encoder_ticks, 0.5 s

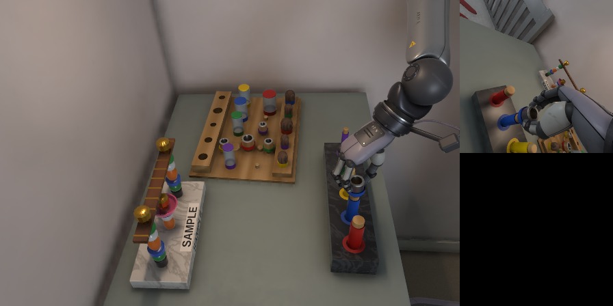R joints 121 45 64 137 -114 -59 74, 398 -13 149, 1 -2 -100, 90 44 0, 21, tips 12 22 104, 19 56 105, 5 56 105, -8 36 47. Torso joints 732. Base. Camera 475 486 687, 21 -70 -68, -98 -19 -10
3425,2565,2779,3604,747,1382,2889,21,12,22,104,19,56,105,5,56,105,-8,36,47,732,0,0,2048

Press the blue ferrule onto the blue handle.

3400,2556,2758,3603,703,1388,2908,7,12,34,101,19,50,104,5,49,103,-8,36,47,732,0,0,2048
